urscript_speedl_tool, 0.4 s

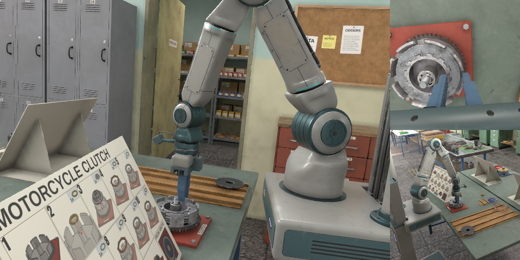R -7 337 879, -1 100 0, 27 0 96, 24. Base. Camera 415, 1 17 98, 100 -8 0

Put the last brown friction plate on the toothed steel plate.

speedl(in_tool([0.003, 0.002, -0.049, 0.00, 0.00, 0.01]), a=5)
rq_move(200)
set_base([0.000, 0.000, 0.000])
